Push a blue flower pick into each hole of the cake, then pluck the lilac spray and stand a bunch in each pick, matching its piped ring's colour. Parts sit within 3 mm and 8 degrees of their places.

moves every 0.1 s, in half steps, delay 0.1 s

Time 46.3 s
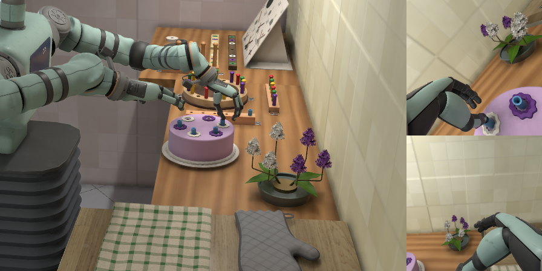C524 R483646612538564567591488460081t513490603i518589604m503590605e394623538 L526687695513599498402514514018t513475604i520445605m505444605e458665760

L501492504
L501488504t500504501
Lt500501500
Lt500498500
Lt500497499
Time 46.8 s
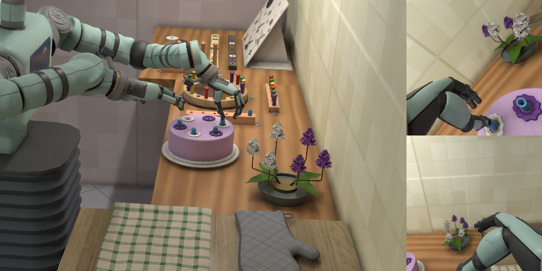C524 R483646612538564567591488460081t513490603i518589604m503590605e394623538 L527686696514599498402514514023t512480605i520445605m505444605e458664760

hold
L496494501t500501500i500498500m500498500
L497478503499498498500t500502500
L499464511499496498500i500498500
L504472537499488498500
L511490568501480496500
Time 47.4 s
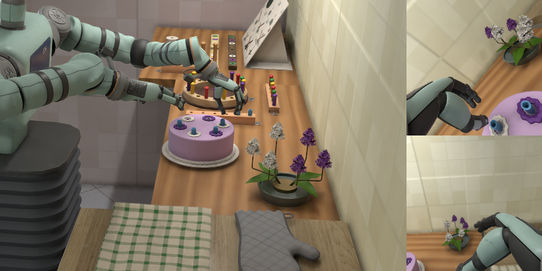C524 R483646612538564567591488460081t513490603i518589604m503590605e394623538 L527682696514599498402515513023t512479605i520443605m505443605e458663761

L513508588502474495500
L515522599501472496500
L515528600500472494500
L515530600502472493500
L515530599502470495500
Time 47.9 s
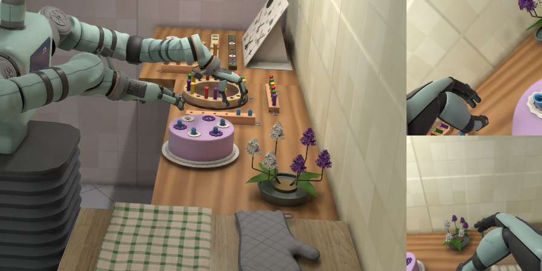C524 R483646612538564567591488460081t513490603i518589604m503590605e394623538 L531685719519598502402519490024t512479605i520443605m505442605e452664771

L517528598502470495500e477502527
L516530596502472493500e479502524
L514532590502474493500e481506517
L510538573502476495500
L506542549501480496500
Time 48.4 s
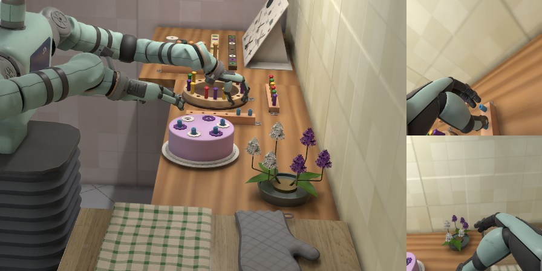C524 R483645612538564567591488460081t513490603i518589604m503590605e394623538 L536694746522597509410524465024t512479605i520443605m505442605e445665778

L503538522
L500528506
L498514501
hold
hold
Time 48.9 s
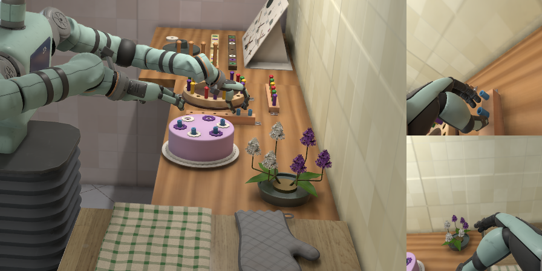C524 R483646612538564567591488460081t513490603i518589604m503590605e394623538 L538704753523597511413526457024t512479605i520443605m505442605e443669778

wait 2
L498498501t500494500i500505500m500505500
L498500501500498500500
L497502499i500506500m500505500
Lt500495500i500506500m500506500
L498500501t500495500i500505500m500505500
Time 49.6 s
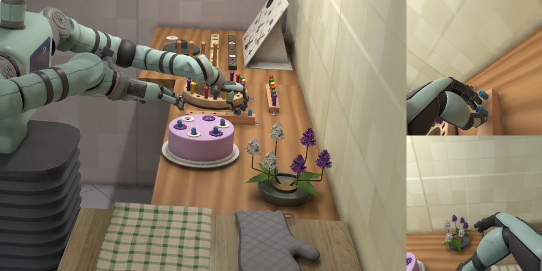C524 R483646612538564567591488460081t513490603i518589604m503590605e394623538 L538704753523597512414526456013t513474605i520448606m505447605e443669777

Lt500496499i500502499m500502499
Lt501492497i499504498m500503498
Lt501487495i499505498m500505497
L498496501i499506498
L498490501
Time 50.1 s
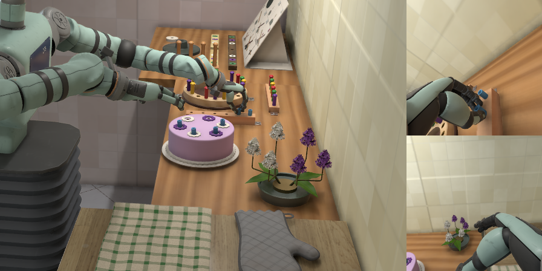C524 R483646612538564567591488460081t513490603i518589604m503590605e394623538 L538705753523597511414526456006t513470604i520451605m505451605e443670777

L498476501
L496458499500502500500m499505498
L484444484502512499500
L468440469502524499500
L451448449500532500500e483476529
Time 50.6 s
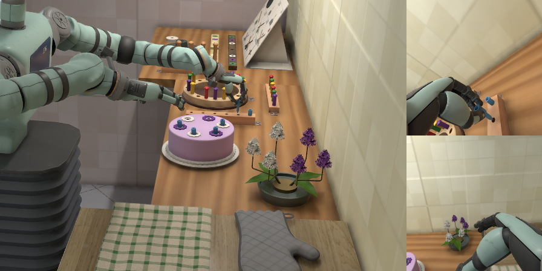C524 R483646612538564567591488460081t513490603i518589604m503590605e394623538 L536695750524597511411526462005t513469604i520452605m505451604e443667779

L437462435501536502500e482478527
L430470427501538502500
L430472425501540502500
L432474424501540504500
L432474424499540504500
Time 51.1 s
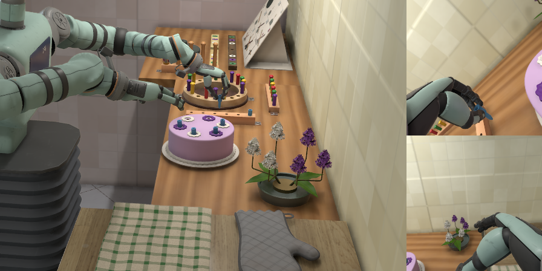C524 R483646612538564567591488460081t513490603i518589604m503590605e394623538 L519686732526597503404526495005t513469603i520452605m505451604e438662786

L430472425499538503500
L430474425499538503500
L435478427501538502500
L442484435501534502500
L457500454499526503500
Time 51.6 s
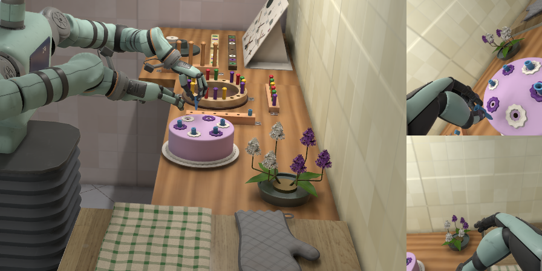C524 R483645612538564567591488460081t513490603i518589604m503590605e394623538 L501680711524597496407524529005t513469603i520452605m505451604e439660787

L471514472499518503500
L485512488
hold
hold
hold
L496506501494500489500t501487495i498507497m500506497
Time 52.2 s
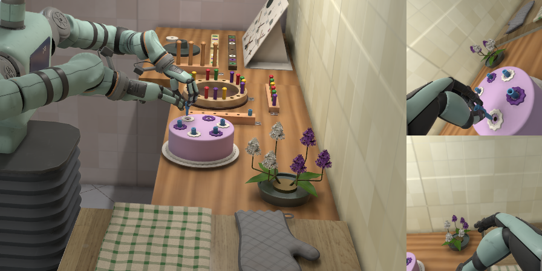C524 R483645612538564567591488460081t513490603i518589604m503590605e394623538 L496682706522597493411523538005t513469603i520452605m505451604e439661786

L494514500489500480500t501486495i498508497m500507497
L494518500492500484500
L496520501497500491500
L496522501499500492500
L496526501501500489500
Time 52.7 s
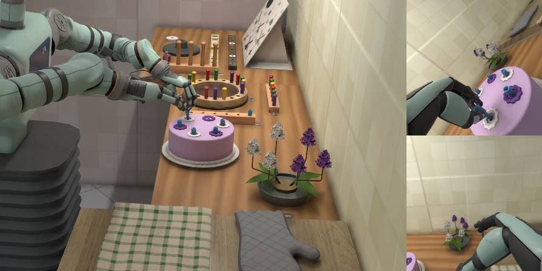C524 R482645612538564567591488460081t513490603i518589604m503590605e394623538 L496686706533594488414535537004t513469604i519452605m505452604e433668787

L498526501500500487500
L498524501500500487500
L496518501499502492500
L498510501
L500508500500500500500t500490496i499510496m500510495
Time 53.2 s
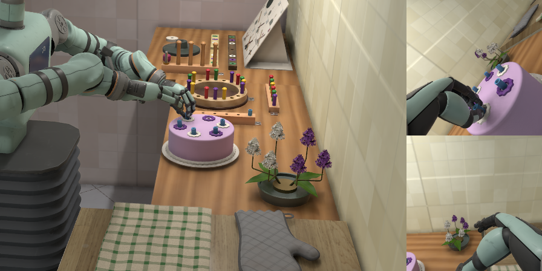C524 R482645612538564567591488460081t513490603i518589604m503590605e394623538 L496691706542590487418544537003t512466603i520451605m505450605e428674787

hold
hold
L498500501t501493498i498507498m500508497
L496496501t500498499i499502499m500503499
L496496501t500501500i500499500m500499500
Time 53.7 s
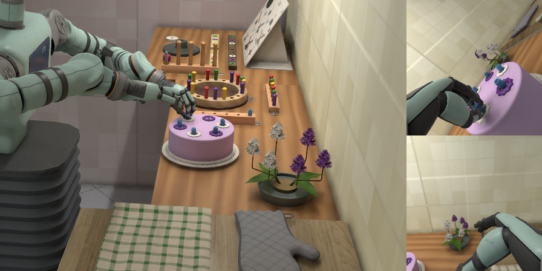C524 R483646612538564567591488460081t513490603i518589604m503590605e394623538 L496691706543590487418544537003t512466602i521451605m505449605e428674787

L494496502i500498500m500499500
L494494502t500502500i500498500m500498500
L496488501t500503500i500498500m500498499
L498474501t500507501i500494500m500495500
L504462505501500502500t501508501i499494500m500495499
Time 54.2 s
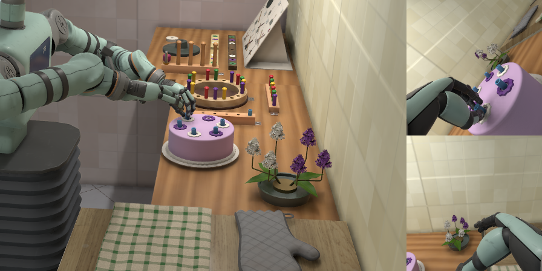C524 R483645612538564567591488460081t513490603i518589604m503590605e394623538 L495691706542590487418544537008t512468603i521448605m505446606e428674788

L525468523501500504500t501508502i499496500m500497500
L549482544500500506500
L565496560500500506500t500504501
L572508568500500506500m501500500
L575516570500500506500
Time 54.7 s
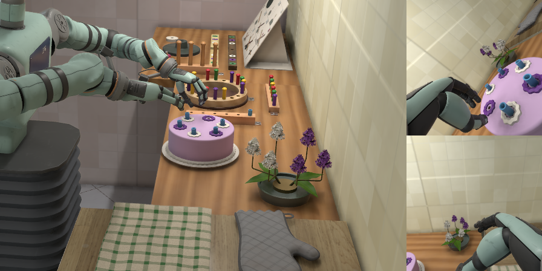C524 R483646612538564567591488460081t513490603i518589604m503590605e394623538 L505685714538592488416540538023t512478605i520443605m505442605e430664791

L575518570500500506500
L575516570503500508500
L574516568503500508500
L574516568500498506500
L574518568500498506500
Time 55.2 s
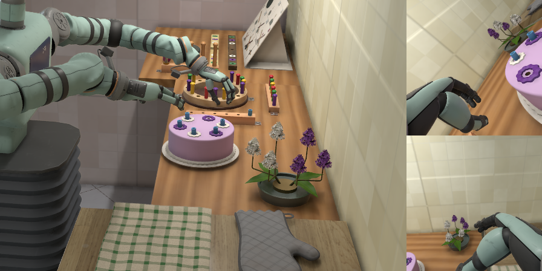C524 R483645612538564567591488460081t513490603i518589604m503590605e394623538 L526690733531594488414533538024t512479605i520443605m506442605e433656792

L573518566503500508500
L568520563503500508500
L553530550502500506500
L534540531501500504500
L515538514
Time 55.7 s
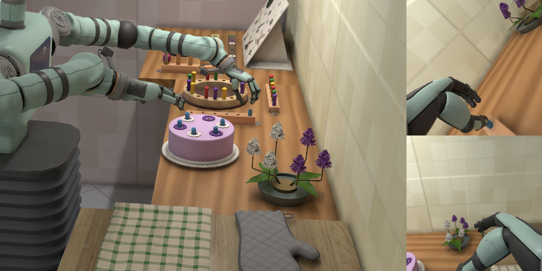C524 R483645612538564567591488460081t513490603i518589604m503590605e394623538 L544696750525596489412527538024t512479605i520443605m506442605e443656784

L503528503
L497514499502500499500
hold
hold
hold
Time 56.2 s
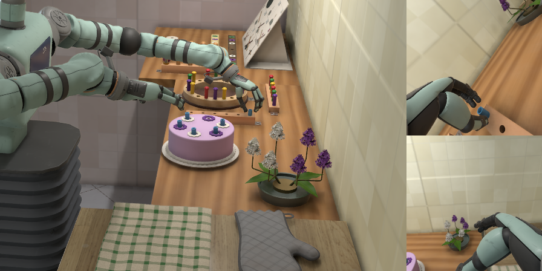C524 R483645612538564567591488460081t513490603i518589604m503590605e394623538 L547704753524597489412526538024t512479605i520443605m506442605e445660781

hold
hold
L497496499
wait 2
L496498499t500496500i500503500m500503500
L496500499t500494500i500505500m500505500
L497502499i500505500m500505500
Lt500495500i500505500m500505500
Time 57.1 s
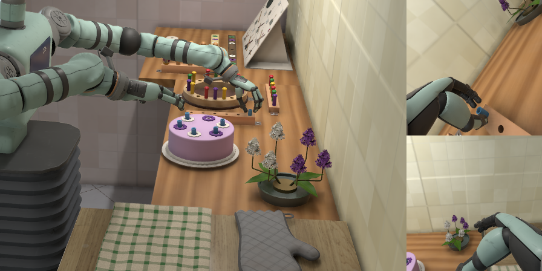C524 R483645612538564567591488460081t513490603i518589604m503590605e394623538 L547704752524597490411526538019t512476605i520445605m506444605e445660781

Lt500495500i500505500m500505500
Lt500499500i500501500m500501500
Lt501495498i500502499m500502499
Lt501490496i499504498m499504497
L498496501t501487495i499506498m499506497
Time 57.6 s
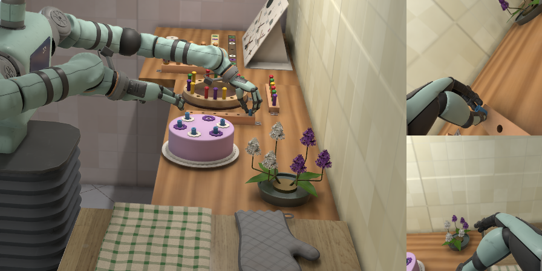C524 R483645612538564567591488460081t513490603i518589604m503590605e394623538 L547704752524597490411526539010t513472605i520450605m506449605e445660781

L498492501
L498478501
L497464497t501490497
L490450489500502500500
L480442477501506502500
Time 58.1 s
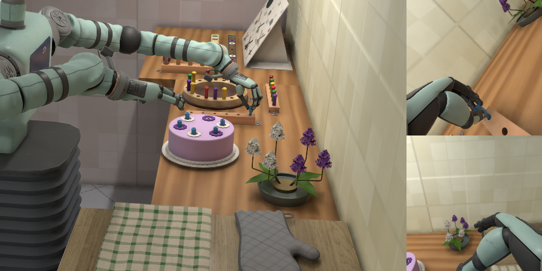C524 R483645612538564567591488460081t513490603i518589604m503590605e394623538 L547701752524597490411526539005t513469603i520451605m505450604e445659782

L462446458499510503500
L447456438499512503500t500490497i499506498
L439464428499512503500
L436470425499512503500
L436472425499512503500
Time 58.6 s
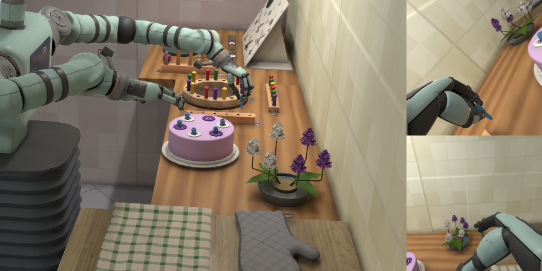C524 R483645612538564567591488460081t513490603i518589604m503590605e394623538 L536688739522597488415525546005t512469604i520452605m505451604e441652787

L438472424499514503500
L438472424499514503500
L439472428499512503500
L443478433497512503500
L451486443497510503500
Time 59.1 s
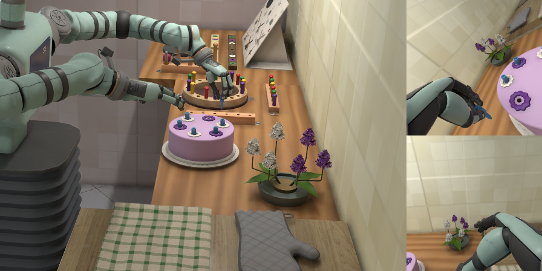C524 R483646612538564567591488460081t513490603i518589604m503590605e394623538 L522682721519597486419524554005t512469604i520452605m505451604e440648789

L466502461499508503500
L480514477501506502500
L490510491
L495502498
hold
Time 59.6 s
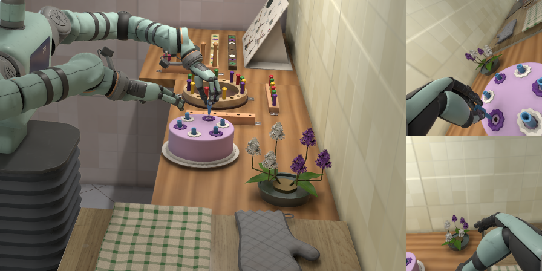C524 R483646612538564567591488460081t513490603i518589604m503590605e394623538 L512682709516597484423522560005t512469604i520452605m505451604e441649788

hold
L496504501491500499500t502487495i498507497m500506498
L495512504484500495500t502486494i498508497
L495518504486500496500t502485494m500507498
L497520503492500496500
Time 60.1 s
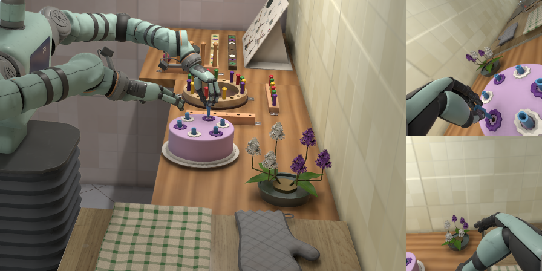C524 R483646612538564567591488460081t513490603i518589604m503590605e394623538 L512683709517597480423526559005t512469604i520452604m505451604e439652789

L497522503492500496500
L496524501490500495500
L496526501487500494500
L499524503487500494500
L499518503
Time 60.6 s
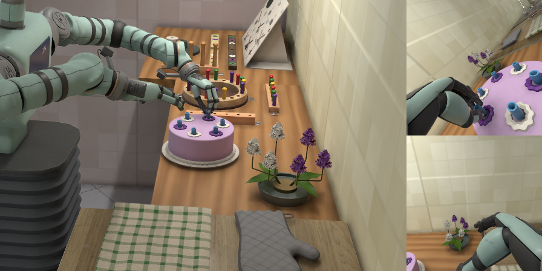C524 R483646612538564567591488460081t513490603i518589604m503590605e394623538 L511690709522593469425536555004t512468603i520452605m505451605e435658790

Lt502488496i498509497
hold
Lt501489496i498511496m500509496
L498504501t501492497i499509497m500507497
L498500501t500497499i500503499m500502499
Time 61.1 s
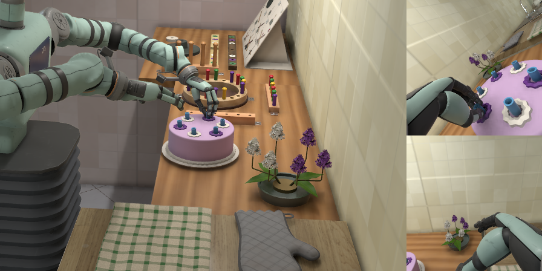C524 R482645612538564567591488460081t513490603i518589604m503590605e394623538 L511691710523591466426539554004t512466603i520450605m505450605e434659791

L498496501t500501500i500499500m500499500
L497496503t500501500i499498500
L497496503t500502500i499498500m500498500
L497492503t500503500i499498500m500498500
L497488503t500506500i500496499m500496499
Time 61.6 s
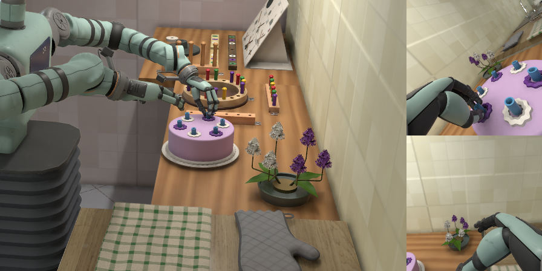C524 R483646612538564567591488460081t513490603i518589604m503590605e394623538 L511691710523591466425539554008t513468603i520447606m505447606e434659791

L496474501500498500500t500507500
L495462498503496503500t500506501
L483460489511490509500i500499500
L472464480519482512500t500502501m500501500
L464480474524476513500i500501501
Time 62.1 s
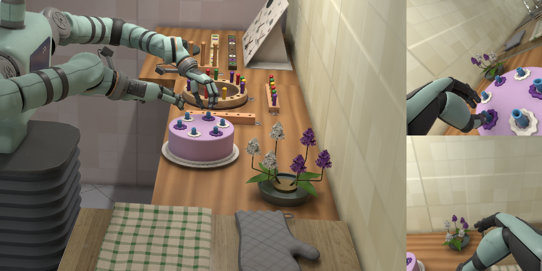C524 R483645612538564567591488460081t513490603i518589604m503590605e394623538 L510684709521593471422534553019t512476604i520444605m505444605e435655791

L461496471524476513500
L467512478519478512500i500501500
L478524486517482511500
L489520493
L493510498503498501500
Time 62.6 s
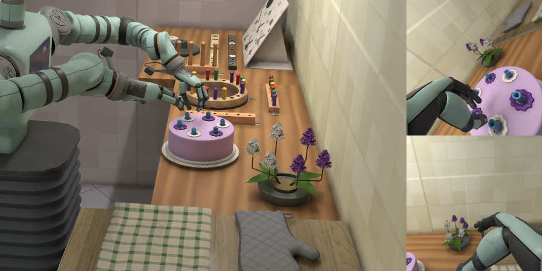C524 R483646612538564567591488460081t513490603i518589604m503590605e394623538 L501685704514599493410515540019t512476604i520445605m505445605e444653785

L492506503
L491504503t501501500
hold
Lt501504501
Lt501505501
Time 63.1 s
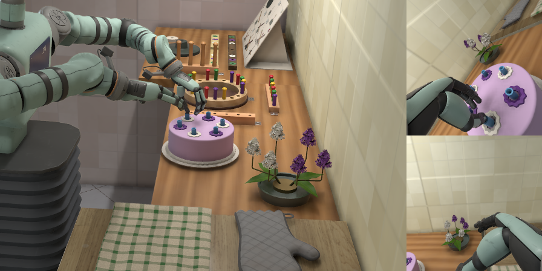C524 R483645612538564567591488460081t513490603i518589604m503590605e394623538 L500687704513599494409514539016t512473604i520445605m505445605e444654784

Lt501506501
hold
L501498502t501507501
L503494501
L502490499t501506501
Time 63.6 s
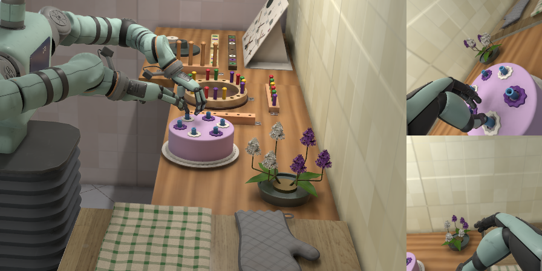C524 R483646612538564567591488460081t513490603i518589604m503590605e394623538 L500687704513599494409514539018t513475604i520445605m505445605e444654784

L500488500500500500500t500504501
Lt500500501
Lt499497500
hold
hold
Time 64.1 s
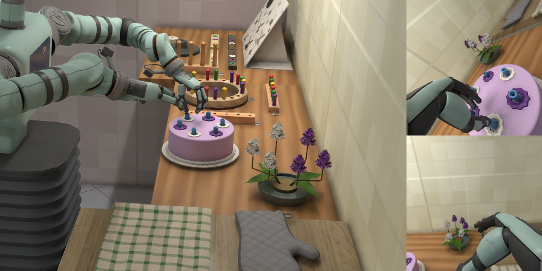C524 R483645612538564567591488460081t513490603i518589604m503590605e394623538 L501686704513599494409514539023t513480605i520445605m505445605e445653784

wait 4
L499498503
hold
hold
hold
L498474501t500505499i500494500m500494500
L498450501t500511499i500488500m500488500
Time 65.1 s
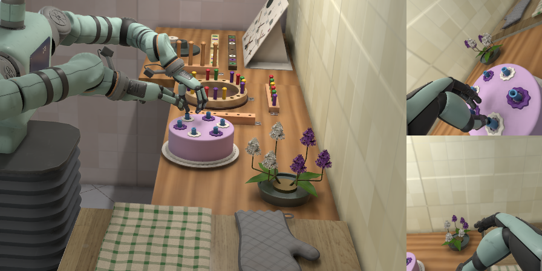C524 R483646612538564567591488460081t513490603i518589604m503590605e394623538 L501686704513599494409514539021t512478605i520445605m505445605e444653784

L498440501t500515500i500485500m500484500
L496442499
L496462501i500494500m500494500
hold
hold
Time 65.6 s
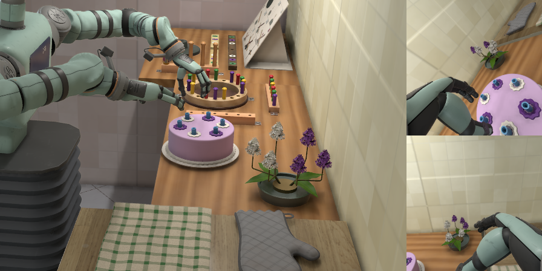C524 R483645612538564567591488460081t513490603i518589604m503590605e394623538 L501674704513599494409514539051t512492605i520429605m506429605e446645784

hold
B500499500
B501493496
B502480490
B504466484
B505454478
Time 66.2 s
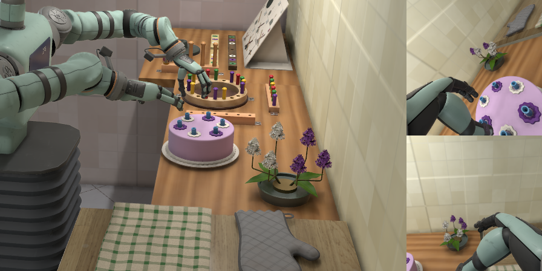C524 R482645609539564566590488459081t513490603i518589604m503590605e393623533 L501674701513599493410514540052t512493605i520429605m506429605e448645779

B505446474
B506441471
B506441471
B505443472
B505449475
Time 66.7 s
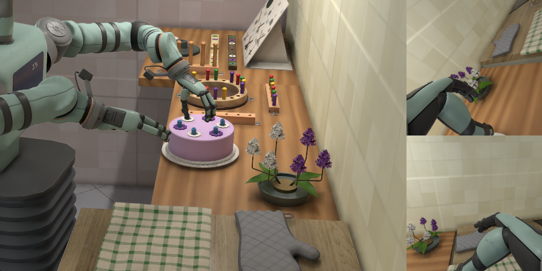C524 R477646571544564563587488451081t513490603i518589604m503590605e379623503 L504673660512599493414514548052t512493605i520429605m506429605e459645742

B504459480
L500498506 B503472486
B502485492
hold
hold
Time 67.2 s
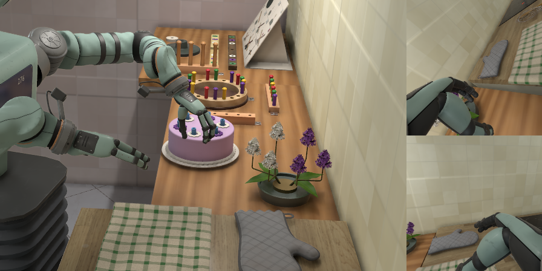C524 R469646540549563560583488445081t513490603i518589604m503590605e369624484 L503673627512599493418514555052t512493605i520429605m506429605e463645718

hold
hold
hold
hold
hold
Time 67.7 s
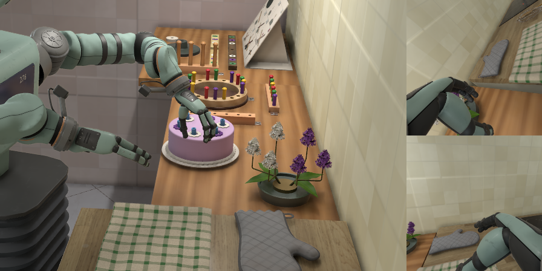C524 R469645542549564559582488445081t513490603i518589604m503590605e369623484 L503674629511599492418514555052t512493605i520429605m506429605e464645717

hold
hold
R499504503 L499504503
R500520500e506522498 L500520500e506516500
R499538498501500502500e504530501 L499538498501500502500e511530501
